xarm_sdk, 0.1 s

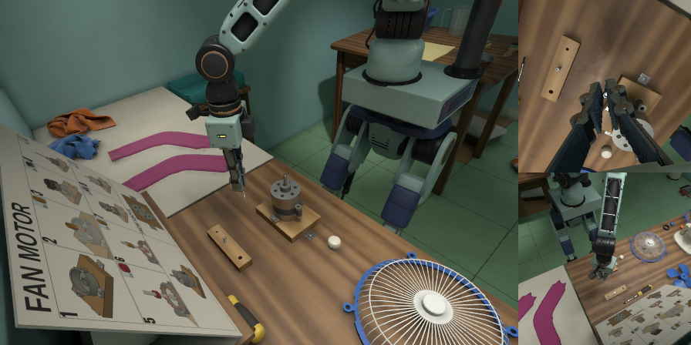R 519 -71 896, 1 0 -100, -77 -63 -1, 8. Base. Camera 789 385 1338, -46 -63 -63, -76 65 -10
arm.set_servo_cartesian([518.6, -71.0, 896.3, -179.3, -0.2, -50.7])
arm.set_gripper_position(47)
base.move(0.0, 0.0, 0.0)

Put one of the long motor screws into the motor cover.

arm.set_servo_cartesian([487.8, -67.1, 907.3, -179.6, 0.1, -65.7])
arm.set_gripper_position(0)
